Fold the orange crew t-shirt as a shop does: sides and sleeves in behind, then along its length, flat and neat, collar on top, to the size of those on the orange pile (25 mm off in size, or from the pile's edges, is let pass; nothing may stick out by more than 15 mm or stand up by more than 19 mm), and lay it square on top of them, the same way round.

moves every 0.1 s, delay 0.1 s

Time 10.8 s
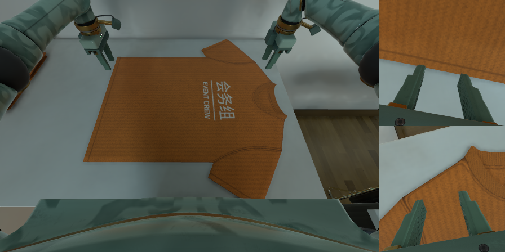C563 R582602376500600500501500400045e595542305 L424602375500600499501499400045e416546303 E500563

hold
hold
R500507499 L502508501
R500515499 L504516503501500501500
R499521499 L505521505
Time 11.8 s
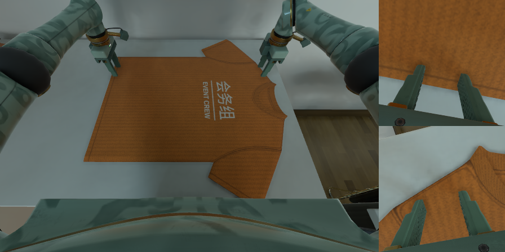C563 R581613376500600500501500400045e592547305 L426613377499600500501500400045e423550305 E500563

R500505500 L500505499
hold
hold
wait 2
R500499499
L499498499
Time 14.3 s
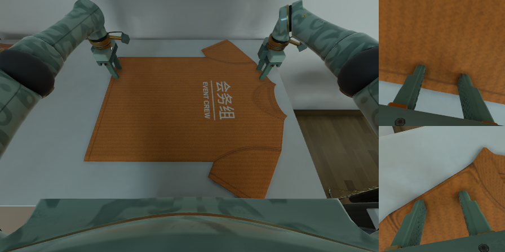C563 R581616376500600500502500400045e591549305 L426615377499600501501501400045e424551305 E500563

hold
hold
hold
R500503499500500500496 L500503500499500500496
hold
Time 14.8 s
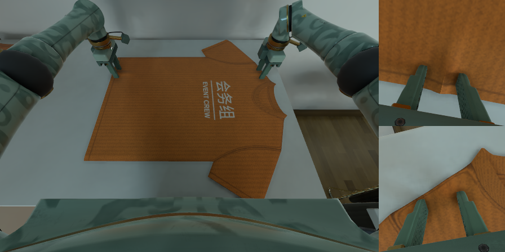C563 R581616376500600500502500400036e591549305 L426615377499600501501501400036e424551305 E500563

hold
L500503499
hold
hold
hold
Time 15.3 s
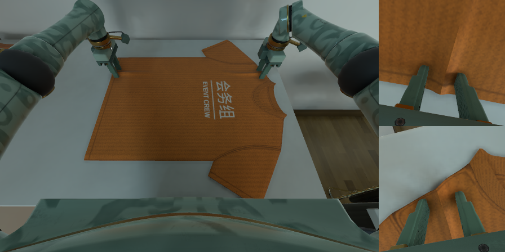C563 R581616376500600500502500400036e591549305 L426615377499600501501501400036e424551305 E500563

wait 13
R500504500
hold
R500503500
hold
hold
hold
hold
hold
L500504499
hold
L500503499
hold
hold
hold
hold
hold
hold
hold
L500504499
hold
L500503499
hold
hold
hold
hold
hold
hold
L500504499
hold
L500503499
R500504500500500500495 L500503499500500500495
hold
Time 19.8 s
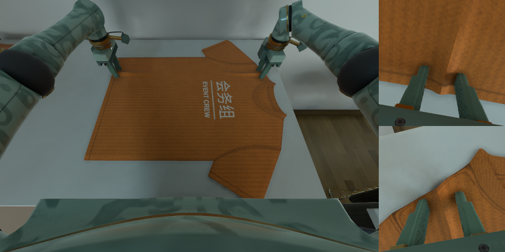C563 R581616376500600500502500400036e591549305 L426615377499600501501501400036e423551305 E500563

R500503499
L500504500
R501503500500500500495 L500503500499500500495
hold
R500504500
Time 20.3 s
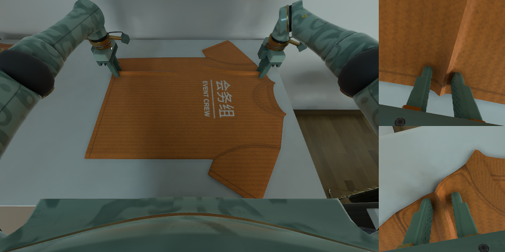C563 R581616376500600500502500400027e591549305 L426615377500600501501501400026e424551305 E500563

hold
R501503500500500499496 L500503499500500500496
hold
hold
L500504499
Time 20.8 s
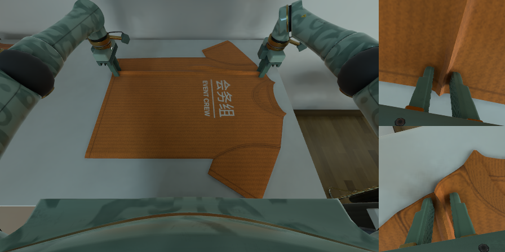C563 R581616376500600500502500400023e591549305 L426615377500600501501501400022e424551305 E500563

R501503499500500500495 L500504499500500500495
L500503499
R500504500
L500503499499500500500
R500503500499500500495 L500503500499500500495
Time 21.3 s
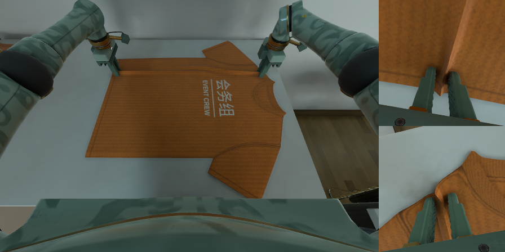C563 R581616376500600500502500400018e591549305 L426615377500600501501501400018e423551305 E500563

hold
hold
hold
R501503499500500500496 L500503499500500500496
hold
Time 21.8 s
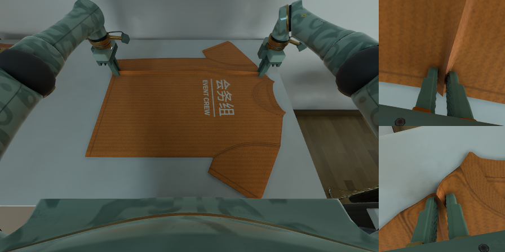C563 R581616376500600500502500400009e590549305 L426615377500600501501501400009e424551305 E500563

hold
hold
R500504500500501499497 L500504499500500500497
hold
R501503499500500500500 L500503500
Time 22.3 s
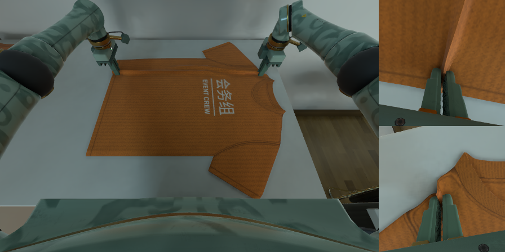C563 R581616376500600500501500400005e590549305 L426615377500600501501501400005e423551305 E500563

hold
hold
R500504500
hold
hold
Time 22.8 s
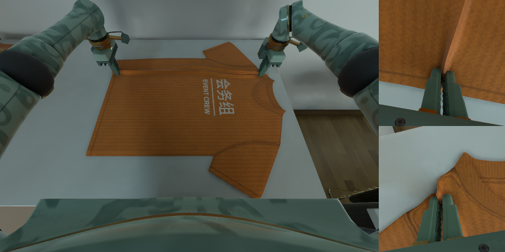C563 R581616376500600500502500400005e591549305 L426615377500600501501501400005e423551305 E500563

R501503499
hold
hold
hold
R500504500
hold
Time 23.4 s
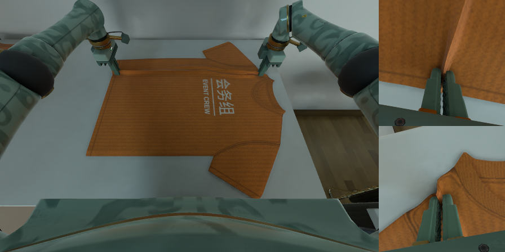C563 R581616376500600500502500400005e591549305 L426615377500600501501501400005e423551305 E500563

hold
hold
R501503499
hold
hold
hold
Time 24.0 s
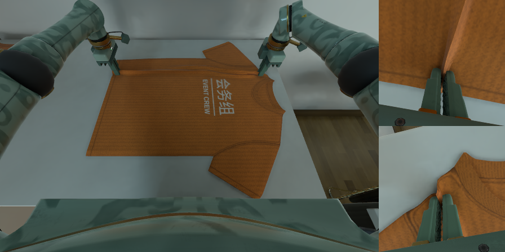C563 R581616376500600500502500400005e591549305 L426615377500600501501501400005e423551305 E500563

R500504500
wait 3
R501503499 L500504500
hold
L500503499
hold
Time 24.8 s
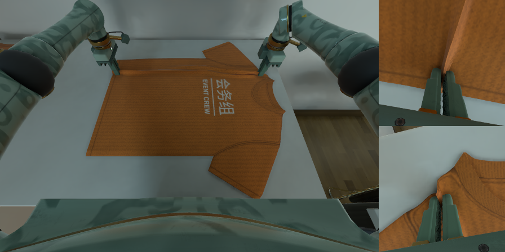C563 R581616376500600500502500400005e591549305 L426615377500600501501501400005e423551305 E500563

R500504500
hold
hold
R501503500 L500503500
hold
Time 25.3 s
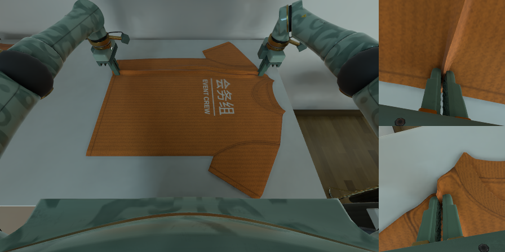C563 R581616376500600500502500400005e591549305 L426615377500600501501501400005e423551305 E500563

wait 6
R500504499 L500504500
hold
L500503500
R501503500
hold
R500504500
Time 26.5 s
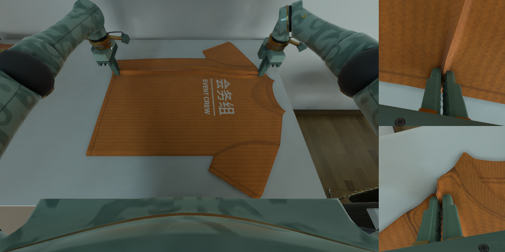C563 R581616376500600500502500400005e591549305 L426615377500600501501501400005e424551305 E500563

hold
hold
hold
R501503500
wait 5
R500504499
hold
hold
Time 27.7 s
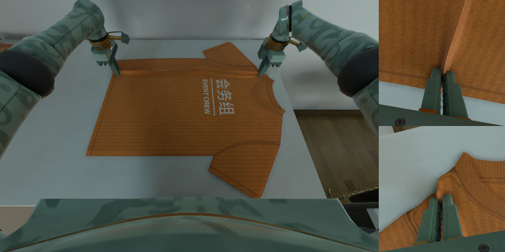C563 R581616376500600500502500400005e591549305 L426615377500600501501501400005e423551305 E500563

hold
R501503500
hold
hold
R501498499 L500498499
R501493499 L499493499499500500500
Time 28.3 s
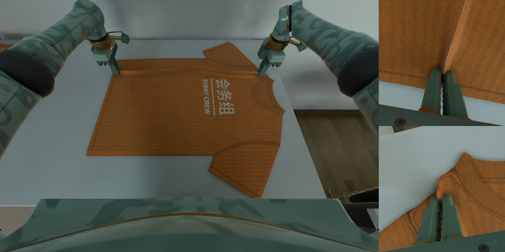C563 R581615376500600500502500400005e591549305 L426615377500600501501501400005e423551304 E500563

R501488499 L499489499
R500486499 L500486499
R500486499 L499486498
R501486499 L500486499
R501480500502500500500 L500481500502500500500
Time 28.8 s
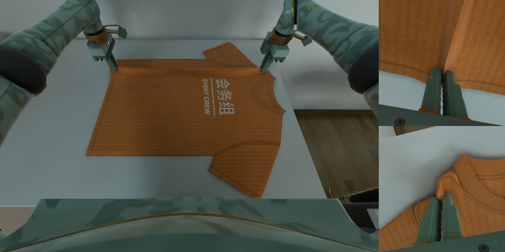C563 R582609376500600500502500400005e594545304 L426608376500600500501500400005e420549304 E500563

R500475500505500500500 L500475500505500500500
R500472500507500500500 L499472500507500500500
R500472501508500500500 L499472500507500500500
R500472501507500500500 L500472501507500500500
R500472501507500500500 L500472501507500500500
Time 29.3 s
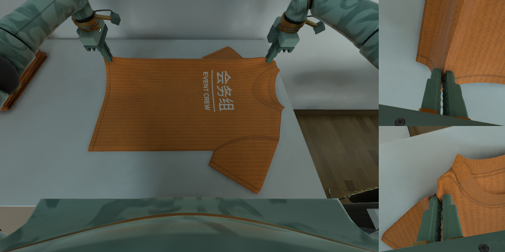C563 R582595376500599512501512401005e604539300 L426595377499599511501511401005e410546300 E500563

R500472501507500500500 L500472501507500500500
R500472501507500500500 L500472501507500500500
R500472501507500500500 L500472501507500500500
R500472501507500500500 L500472501507500500500
R500471501507500500500 L500472501507500500500
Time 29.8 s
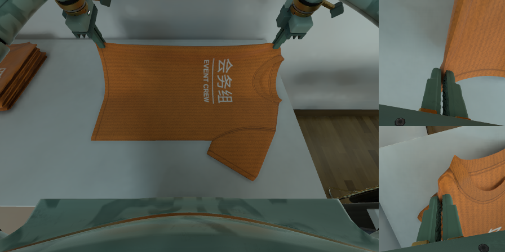C563 R582581377500597524501524403005e610534297 L426580378499597524501524403005e403541297 E500563

R500471500507500500500 L500472501507500500500
R501471500507500500500 L499472501507500500500e490488494
R500472501507500500500 L500471501508500500500
R500472501507500501500 L500471501507500499500
R500472501507500501500 L500471501507500500500
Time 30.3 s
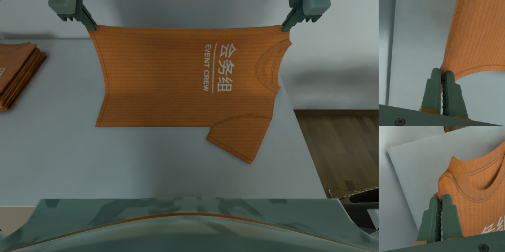C563 R582566378500593537501537407005e614529294 L426565378499593537501537407005e399536295 E500563

R501471501507500500500 L499472501507500500500
R500471501508500500500 L500471500508500500500
R500471500508500500500 L500471500507500500500
R500473500507500500500 L500473501507500500500
R501482500 L500483501
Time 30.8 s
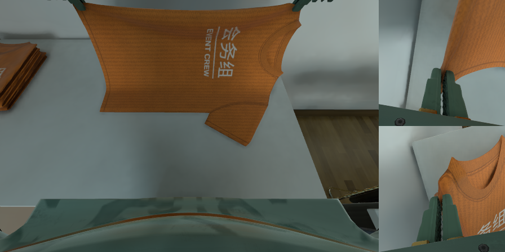C563 R582551378499587549501549413005e617525291 L426551379499588548501548412005e396532293 E500563

L500493500
R500499500
hold
hold
hold
hold
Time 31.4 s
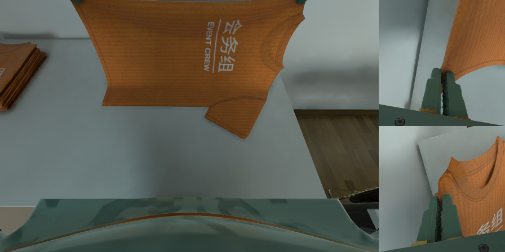C563 R582550378499587549501549413005e617524291 L426549379499587549502549413005e396531293 E500563

R500489501503500500500e500501500 L500489500503500500500
R500478502506500500500 L499478501505500500500
R500472501507500500500 L499471502507500500500
R500471502506500500500 L500472502507500500500
R500472503506500500500 L500472503506500500500
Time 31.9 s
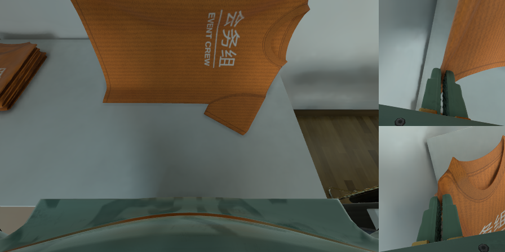C563 R582541379499583556501556417005e617522291 L426541380499583555501555417005e396528292 E500563

R500472503506500500500 L500473503506500500500
R500472502507500499500 L500472502506500501500
R500472501507500499500 L500472502507500501500
R500472501506500500500 L499472502507500500500
R500472502506500500500 L500472502507500500500
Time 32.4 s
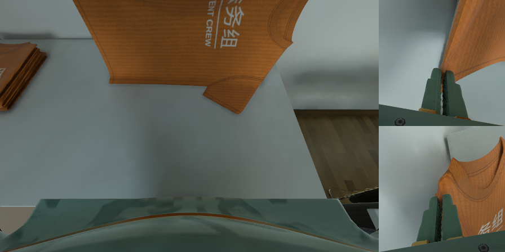C563 R582527381500577564501564423004e616517290 L426527381499577564501564423005e397524293 E500563

R500472503506500500500 L500472502506500500500
R500472502507500500500 L500472502506500500500
R500472502507500500500 L500472502506500500500
R500471502507500500500 L500472502507500500500
R500471502506500500500 L499472502507500500500
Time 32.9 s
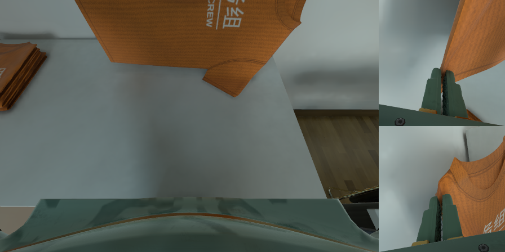C563 R581513382499569572501572431004e615512290 L426512383499569572501572431005e399519293 E500563

R500472502506500500500 L499472502507500500500
R500472502507500500500 L500472502507500500500
R500472501507500500500 L500472502506500500500
R500471501507500500500 L500471502506500500500
R500472501506501500500 L500471502507500501500
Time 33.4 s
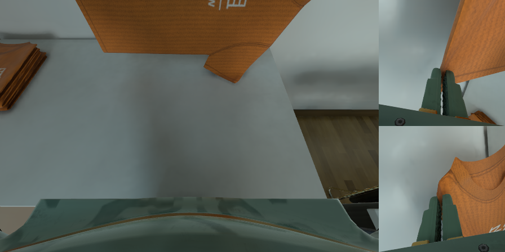C563 R581499383499561580501580439004e613508290 L425498384499561579501579439005e401514294 E500563

R500472502506501500500 L500472502507500500500
R500471502507500500500 L500472501507499500500
R500471502507500500500 L500471501507499500500
R500473501506500500500 L500473501506500500500
R500483500504500500500 L500483501
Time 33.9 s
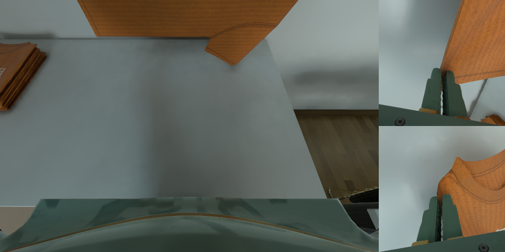C563 R581484385499552586500586448004e610503290 L425484385499551586501586449004e405508294 E500563

L499494500502500500500
hold
hold
hold
hold
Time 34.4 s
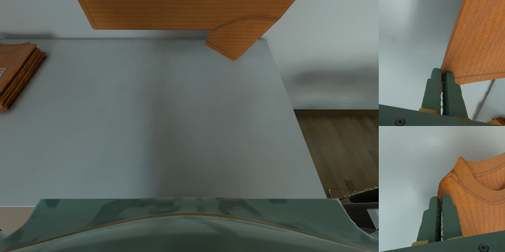C563 R581482385499550587501587451004e610502290 L425481385499549587501587451004e405508294 E500563

L500499499
hold
R500500499 L500501498
R501507496 L500507496
R501515493 L500514493
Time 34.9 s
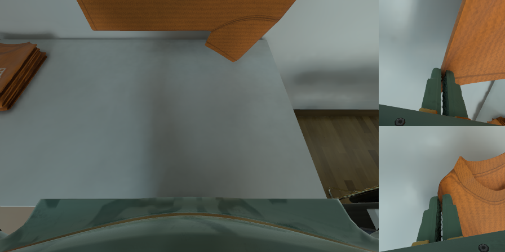C563 R581482385499549587500587451004e610503290 L425482385499549587501587451004e404509294 E500563

R501519492499500500500 L500518492499500500500
R501519491 L501518491
R501518487499500500500e513514495 L500518486498500500500
R500517482498500500500 L500517482498500500500
R500516480497500500500 L500516479498500500500
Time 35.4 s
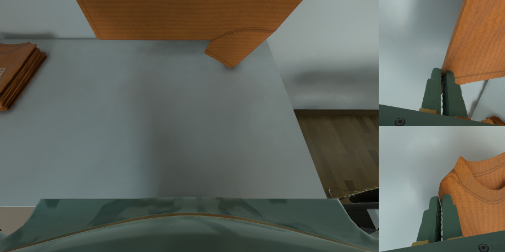C563 R582492380499551586501586449004e618510287 L426491380499551586501586449004e396516290 E500563

R500517479 L500517479497500500500e484506488
R500517479497500500500 L500517479497500500500e485505488
R500517480 L500517480497500500500e486505488
R500516480497499500500 L500517480497500500500
R500517480497499500500 L500516479497500500500
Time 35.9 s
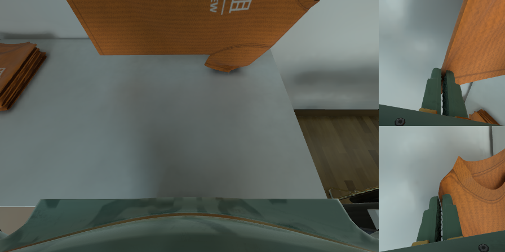C563 R582501370499554584501584446004e624514281 L426500370498554584501584446004e388519284 E500563

R501517479497500500500 L500516479497500500500
R501517479497500500500 L500517479497500500500
R500517480497500500500 L500517480497500500500
R500516480497500500500 L500517480497500500500
R500516480 L500517480497500500500
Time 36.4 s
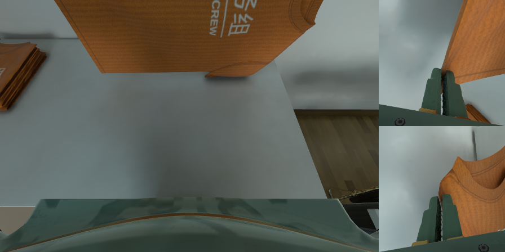C563 R582510359499558581501581442004e630518275 L426509360498558582501582442004e382522277 E500563

R500517480498500500500 L499517479497500500500
R500517480497500500500 L500516479497500500500
R500517479497500500500 L500516480497500500500
R500517479497500500500 L500517480
R501517480497500500500 L500517479497500500500
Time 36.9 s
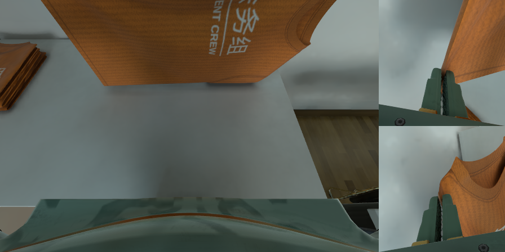C563 R582519349499561579501579439004e635521268 L426518349498562579501579438004e377525270 E500563

R500516480497500500500 L500516479
R500516480497500500500 L500516480497500500500
R500517480497500500500 L500517480497501500500
R500517480497500500500 L500517480497500499500
R501517479497500500500 L500517479497500500500
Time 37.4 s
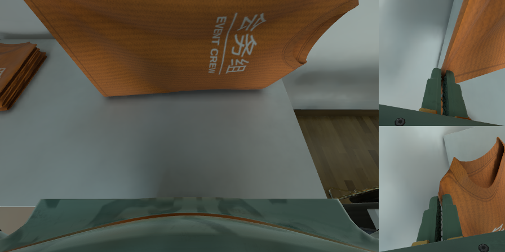C563 R582528339499565576501576435004e638524261 L426528339499565576500576435004e373527262 E500563

R501515481 L500515481497500500500
R500509488 L500509488
R499503496499500500500
R500500500
hold
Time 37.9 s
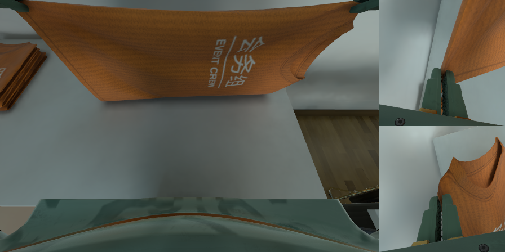C563 R582533333499567575501575433004e640526257 L426533333499567574501574433004e371527258 E500563

hold
hold
hold
hold
hold
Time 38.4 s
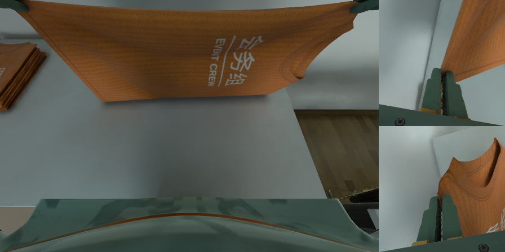C563 R582533333499567574501574433004e640526257 L426533333499567574501574433004e371527258 E500563

hold
hold
hold
hold
hold
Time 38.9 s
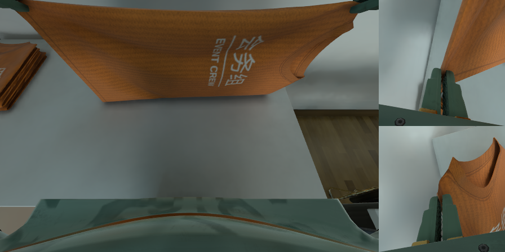C563 R582533333499567574501574433004e640525257 L426533333499567574501574433004e371527258 E500563

hold
hold
hold
hold
hold
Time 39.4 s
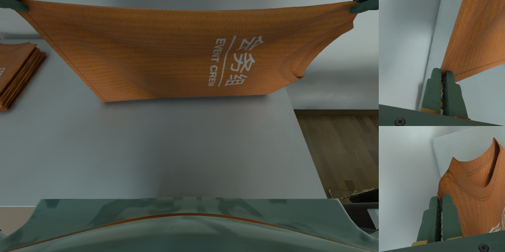C563 R582533333499567574501574433004e640525257 L426533333499567574501574433004e371527258 E500563

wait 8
R500499500 L500499500
R500499501 L500499501 B499500500
R500500502 L500499502 B497500500
R500500503 L500500503 B496500500
R500499504 L500499504 B495500500
R500499506 L500500506 B494500500
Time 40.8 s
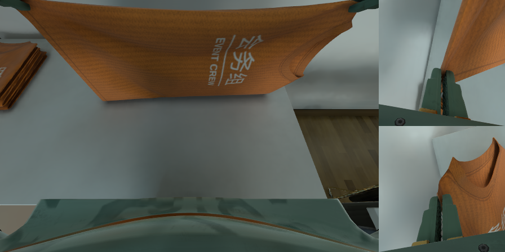C563 R582533335499567574501574433004e639526259 L426533335499567574501574433004e372528260 E500563

R500499506 L500500506 B493500500
R500499506 L500499506 B492500500
R501499508 L500499508 B491500500
R501499509 L500499509 B491500500
R500499510 L500499510 B490500500
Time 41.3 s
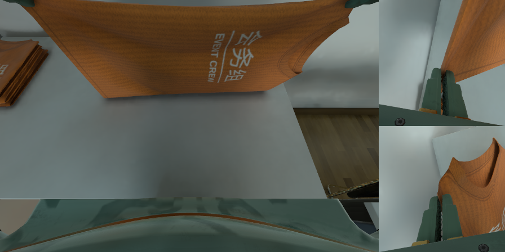C563 R582533339499567574501574433004e638526261 L427533339499567574501574433004e373528262 E500563

R500500511 L499499511 B488500500
R500500511 L500500511 B487500500
R500499511 L500499511 B487500500
R500499513 L500500513 B486500500
R500499514 L500500515 B486500500
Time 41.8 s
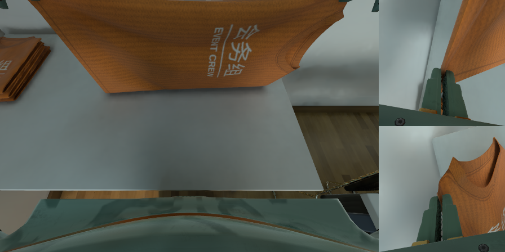C563 R582534345499567574501574433004e637526265 L426533346499567574501574433004e375529266 E500563

R500499514 L500499514 B485500500
R501499514 L500499514 B484500500
R501499515 L500499515 B483500500
R500499515 L500498516 B483500500
R500499516 L500499516 B483500501
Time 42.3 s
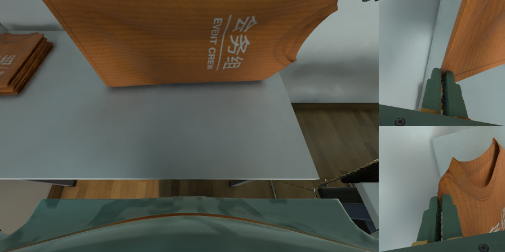C563 R582533354499567574501574433004e634526270 L426533354499567574501574433004e378529272 E500563

R500499516 L500500516 B483500501
R500499517 L500500517 B482500500
R500499516 L500499517 B482500500
R501499516 L500498517 B482500500
R501499517 L500499517 B482500500
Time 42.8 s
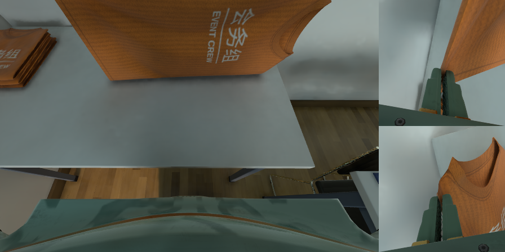C563 R582533363499567574501574433004e631526276 L426533363499567574501574433004e382530278 E500563

R501499517 L500499517 B482500500
R500499517 L500499516 B482500500
R500499516 L500499516 B482500500
R500499516 L500499516 B483500500
R501499516 L501499516 B483500500
